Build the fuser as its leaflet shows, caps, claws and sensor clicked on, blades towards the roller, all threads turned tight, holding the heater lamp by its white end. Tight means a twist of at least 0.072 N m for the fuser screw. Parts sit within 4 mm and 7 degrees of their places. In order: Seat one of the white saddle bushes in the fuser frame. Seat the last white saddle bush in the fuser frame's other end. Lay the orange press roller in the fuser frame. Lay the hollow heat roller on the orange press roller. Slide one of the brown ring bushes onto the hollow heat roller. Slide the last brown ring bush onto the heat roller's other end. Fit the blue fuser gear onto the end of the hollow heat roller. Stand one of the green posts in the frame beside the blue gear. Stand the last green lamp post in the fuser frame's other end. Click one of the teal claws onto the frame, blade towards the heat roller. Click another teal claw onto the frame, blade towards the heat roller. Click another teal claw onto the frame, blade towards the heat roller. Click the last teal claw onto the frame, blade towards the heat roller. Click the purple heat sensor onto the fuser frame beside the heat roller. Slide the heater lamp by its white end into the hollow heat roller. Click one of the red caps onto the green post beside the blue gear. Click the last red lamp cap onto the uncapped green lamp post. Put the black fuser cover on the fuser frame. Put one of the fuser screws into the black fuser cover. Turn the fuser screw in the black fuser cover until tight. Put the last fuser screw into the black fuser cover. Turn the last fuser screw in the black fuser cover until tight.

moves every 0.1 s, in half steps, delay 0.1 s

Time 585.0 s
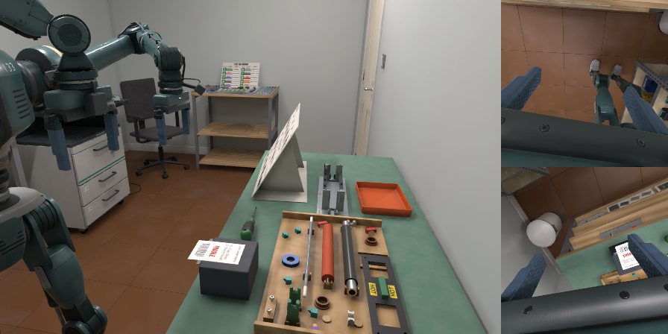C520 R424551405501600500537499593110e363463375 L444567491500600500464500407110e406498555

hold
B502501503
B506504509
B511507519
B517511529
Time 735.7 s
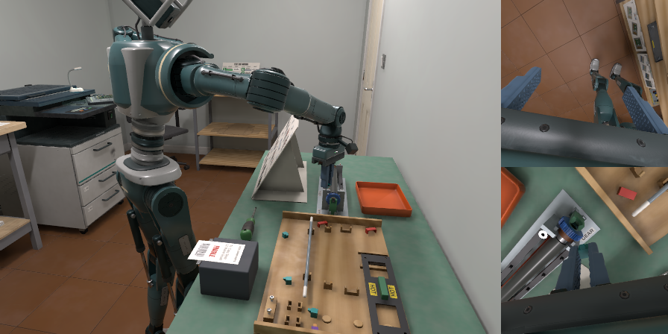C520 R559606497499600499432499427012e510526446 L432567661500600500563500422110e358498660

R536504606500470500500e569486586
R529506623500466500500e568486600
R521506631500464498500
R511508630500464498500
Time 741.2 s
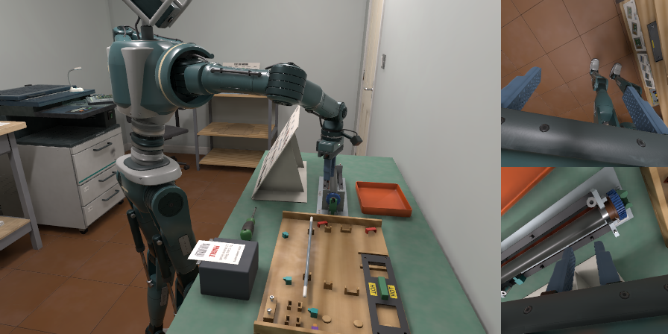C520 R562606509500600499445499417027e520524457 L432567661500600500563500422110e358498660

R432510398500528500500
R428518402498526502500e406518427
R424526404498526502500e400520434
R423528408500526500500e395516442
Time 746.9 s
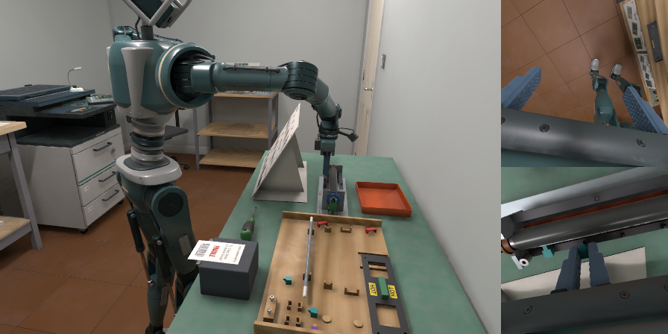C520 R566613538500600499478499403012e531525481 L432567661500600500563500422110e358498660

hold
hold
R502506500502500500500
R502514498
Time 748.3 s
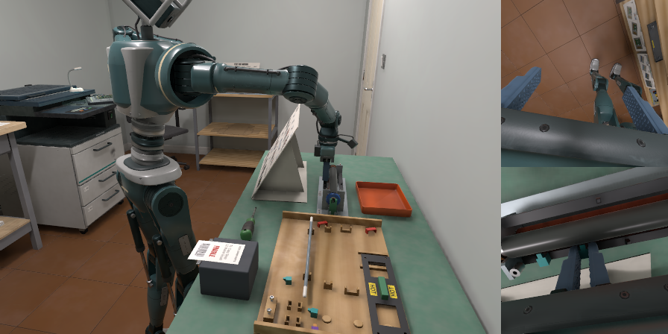C520 R566618538500600500478500402012e531527482 L431567661500600500563500422110e358498660

R500514500
R500508500
R500502500
R500498500
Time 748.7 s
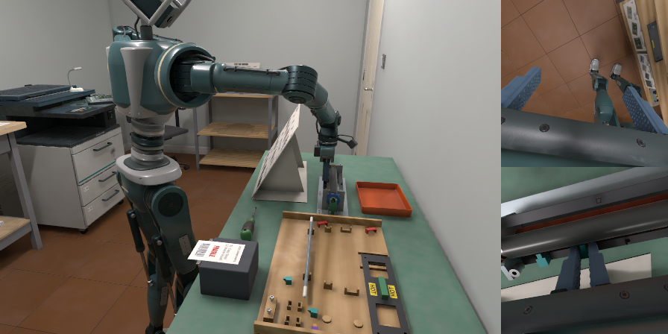C520 R566618538500600500478500402012e532527482 L431567661500600500563500422110e358498660

R500494500
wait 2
R500492500
hold
R500492500500500500510
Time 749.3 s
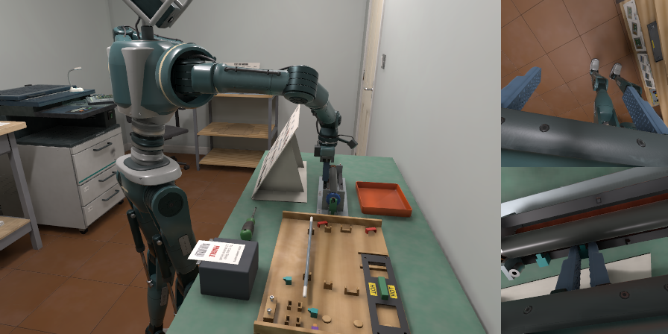C520 R566618538500600500478500402012e531527482 L432567661500600500563500422110e358498660

R500492500500500500509
hold
hold
hold
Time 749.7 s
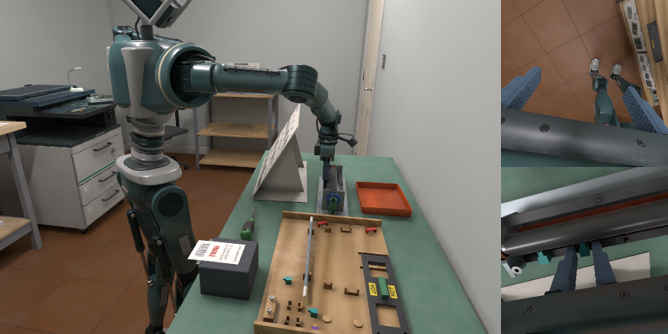C520 R566617538500600500478500402021e531527481 L431566661500600500563500422110e358498660

hold
hold
R500476500
R500452496500502500506
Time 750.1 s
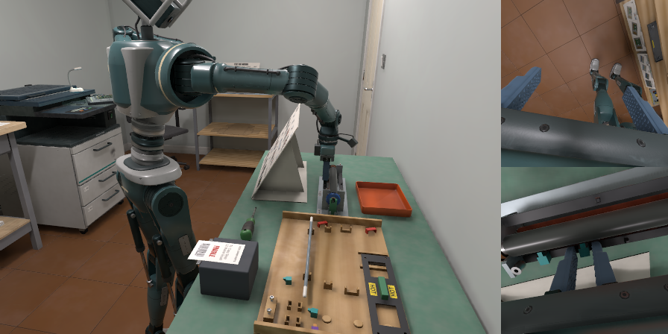C520 R566617538500600500478500402021e531527481 L432567661500600500563500422110e358498660

R503454480500514500500
R504472458500526500500
R504480438500540502500
R504478426500546502500
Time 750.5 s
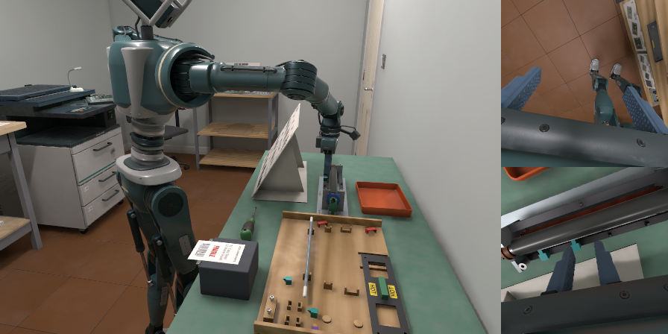C520 R567609532500600500466500406027e530524476 L432567661500600500563500422110e358498660

R500484424500548500500
R494492426500548500500
R487500415500556500500
R480502399500566500500
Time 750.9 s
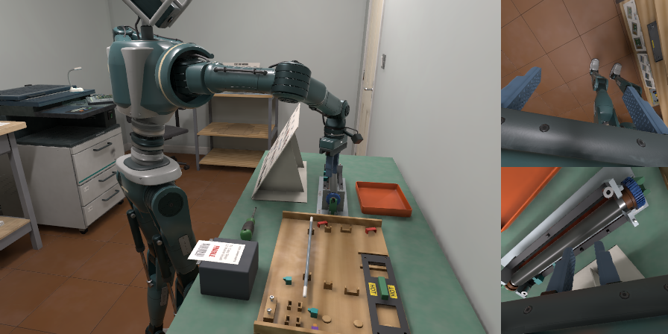C520 R566606516500600501435500424027e523524463 L432567661500600500563500422110e358498660

R472504391500572500500
R466506392500574500500
R460508394500574500500
R456510396498572502500e414520437
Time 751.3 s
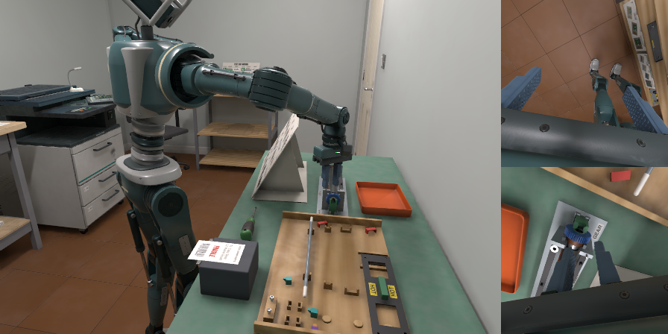C520 R560607493501600501406501467027e510526446 L432567661500600500563500422110e358498660

R450512397498572502500
R448512397500574500500
R446512393500574500500
R446510395500574500500
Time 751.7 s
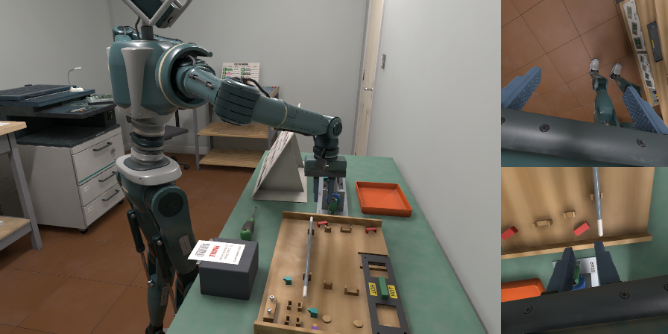C520 R549609471501600500402501520027e492530433 L432567661500600500563500422110e358498660

R446510397500574502500e408512471
R446512397500574502500e411514479
R446512397500572500500e415510485
R448512395498572500500e423506490
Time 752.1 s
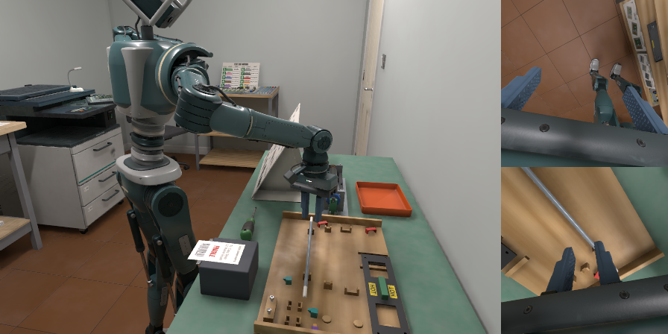C520 R537612449500600500426500568027e472532427 L432567661500600500563500422110e358498660

R452510399498570500500e434506496
R457512404500568500500e446508499
R463514416500558500500e458508500
R470516426500550500500e468518504
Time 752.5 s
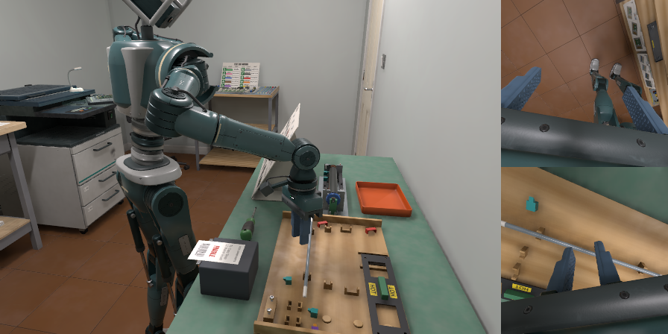C520 R527614428501600500468500595027e457534425 L432567661500600500563500422110e358498660

R476520429498546500500e465566514
R478526431498546500500e464616532
R481528443500540500500e476616537
R484524457500530500500e492584533
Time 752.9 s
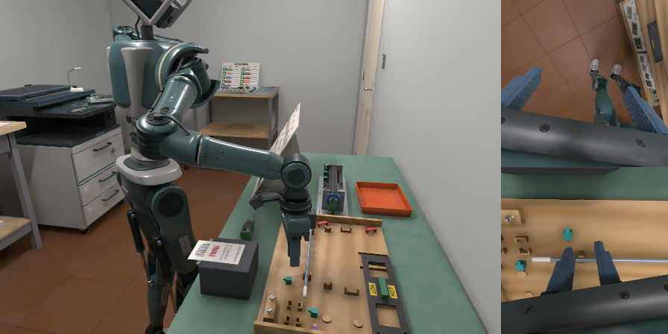C520 R522619414501600500502500600027e450547429 L432567661500600500563500422110e358498660

R490518472498518500500e499546520
R495514488e503520510
R500510498
hold
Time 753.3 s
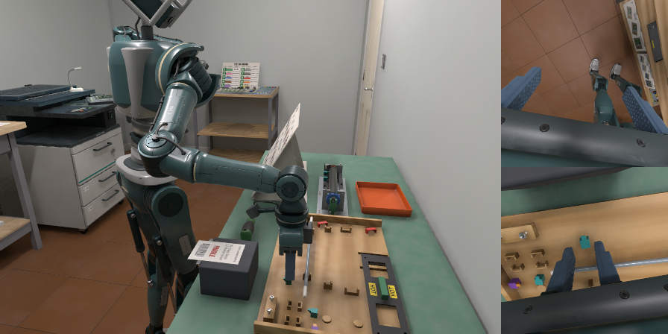C520 R519622409500600500513500599027e449559433 L432566661500600500563500422110e358498660

hold
hold
R498506500500502502500e502512506
R498514502500506502500e505524512
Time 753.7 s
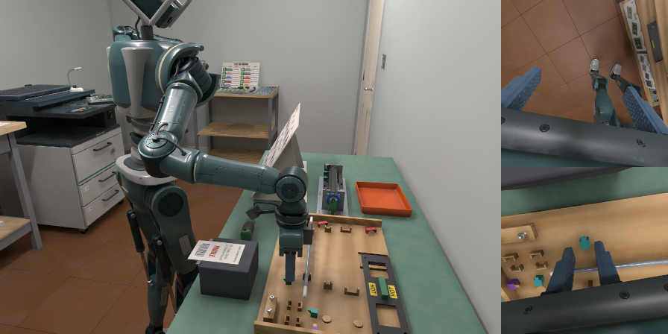C520 R519623409500600499513501599027e449559434 L432567661500600500563500422110e358498660

R498522502e505524512
R498524500
R498516500
R502506500500500500500
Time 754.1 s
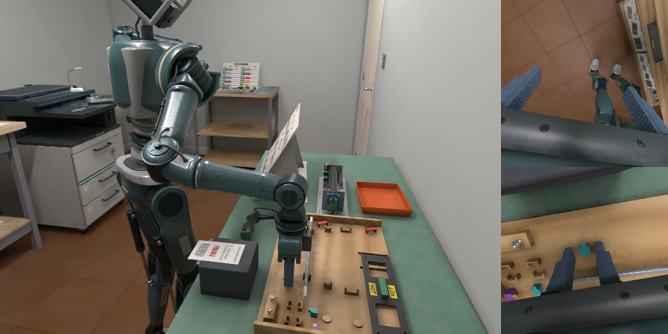C520 R519627410499600499515501599027e449563436 L432567661500600500563500422110e358498660

hold
R500500500500500500473
hold
hold
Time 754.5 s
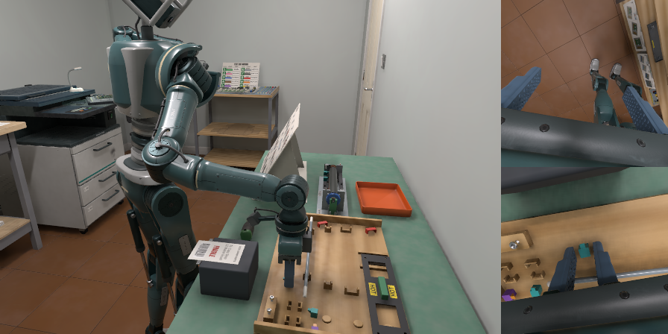C520 R519628410499600499515501599020e450563436 L432567661500600500563500422110e358498660

hold
hold
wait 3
R502490500
R502480500
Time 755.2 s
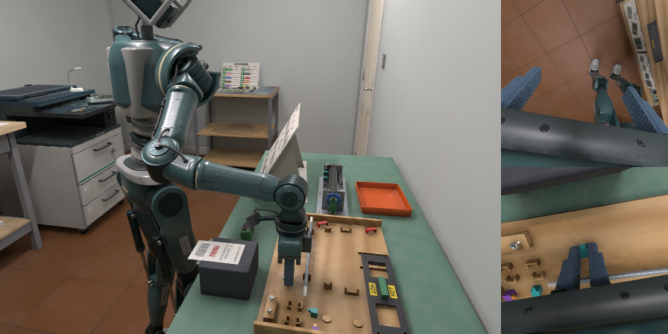C520 R519628410499600499515501599012e449563436 L432567661500600500563500422110e358498660

R502478500
R502484502500498500500
R507484516500488500500e500500500
R514478533500472500500e502498498
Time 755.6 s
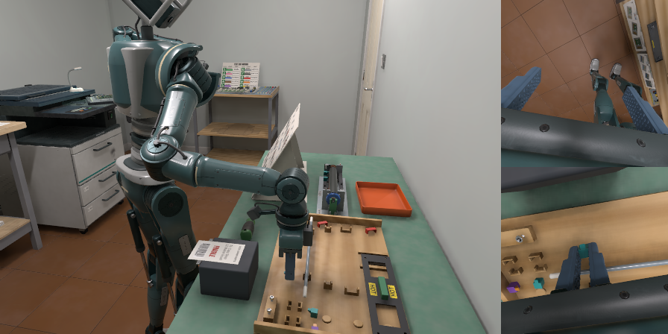C520 R520623410499600499514501599012e449562435 L432567661500600500563500422110e358498660

R523470559500454500500e506490494
R530464578500440500500e513482489
R537468590500430500500e521482489
R539474594502426502500e533484490
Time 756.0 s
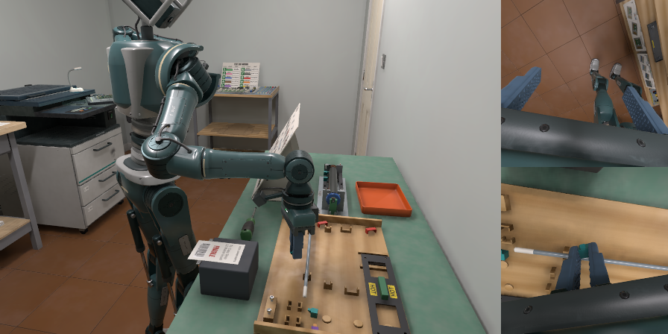C520 R525617423500600499478501598012e450560434 L432567661500600500563500422110e358498660

R539482596502426502500e544484492
R543484596502426500500e550484493
R543486596500426500500e558482495
R543486596500426500500e566480496
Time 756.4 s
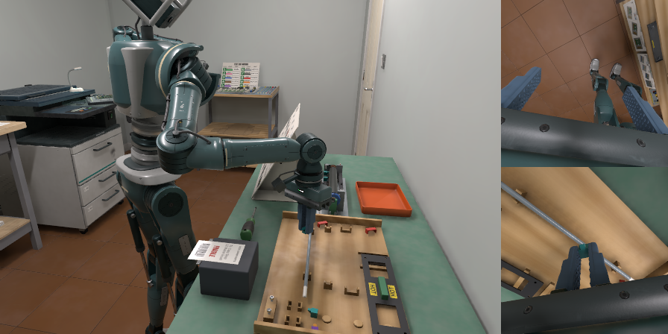C520 R534613443500600499431500572012e459556432 L432567661500600500563500422110e358498660

R545486594502426500500e572478500
R545486594502426500500e578474506
R547486593502426500500e585466509
R545486596500426500500e591450513
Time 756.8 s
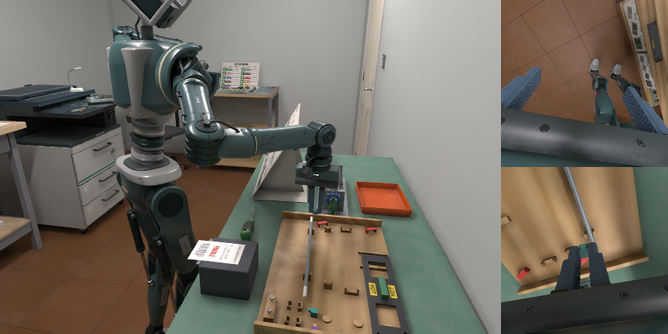C520 R544610463500600499403500526012e474551432 L432566661500600500563500422110e358498660

R545486594500426500500e599424518
R543486594502426500500e604406528
R541488594502428502500e601412542
R539486596502428500500e593428557
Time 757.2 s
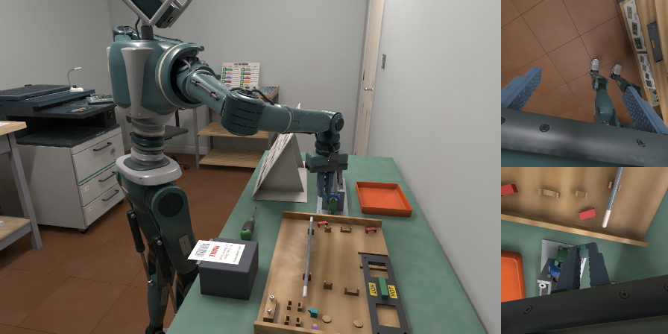C520 R554607483500600499404499472012e495536436 L432567661500600500563500422110e358498660

R537488592502428500500e582446561
R531496590500430500500e572468564 Le498502500
R525504593500430500500e566482566
R517516593502432500500
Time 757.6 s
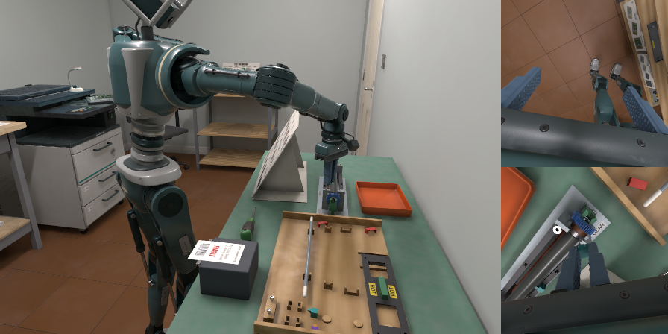C520 R561606502499600499430499428012e513524449 L432567661500600500563500422110e358498659

R515516585502438500500
R506516574502446500500
R501514558502458498500
R496514542500470500500
